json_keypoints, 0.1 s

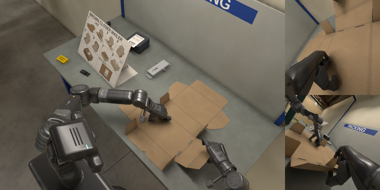R 534 -175 89, 22 51 -83, 32 77 56, 29, tips 16 16 107, 16 77 108, 6 44 75, -10 40 67, -21 39 59. L 519 108 -1, 1 0 -100, -73 68 0, 28, tips 16 -17 107, 16 -77 107, 6 -44 74, -10 -40 66, -21 -39 59. Base. Camera 20 -314 1107, 40 45 -80, 75 -66 0
{"right": {"points": [507.4, -236.1, 188.9, 525.9, -193.6, 75.5, 541.8, -155.9, 103.0], "thumb": [15.8, 15.9, 106.9], "index": [16.1, 76.6, 107.5], "middle": [6.3, 43.7, 74.6], "ring": [-9.8, 40.1, 66.5], "little": [-21.1, 39.0, 59.0]}, "left": {"points": [518.7, 108.2, 118.9, 501.8, 124.7, -1.2, 537.2, 91.8, -1.0], "thumb": [15.9, -17.0, 106.6], "index": [16.1, -76.9, 107.2], "middle": [6.3, -43.9, 74.3], "ring": [-10.0, -40.0, 65.9], "little": [-21.1, -39.2, 59.4]}, "base": [0.0, 0.0, 0.000]}

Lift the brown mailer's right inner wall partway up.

{"right": {"points": [509.1, -193.0, 223.5, 525.4, -155.8, 108.1, 541.5, -117.6, 132.7], "thumb": [16.6, 16.7, 105.9], "index": [15.9, 76.6, 107.5], "middle": [5.5, 43.8, 74.0], "ring": [-9.9, 40.2, 66.7], "little": [-20.7, 38.9, 59.9]}, "left": {"points": [518.2, 108.0, 107.7, 499.5, 125.0, -12.3, 536.4, 90.8, -12.4], "thumb": [16.9, -16.1, 107.4], "index": [15.1, -79.5, 108.4], "middle": [6.4, -43.9, 74.4], "ring": [-10.1, -40.0, 65.3], "little": [-21.6, -39.2, 59.5]}, "base": [0.0, 0.1, 0.000]}
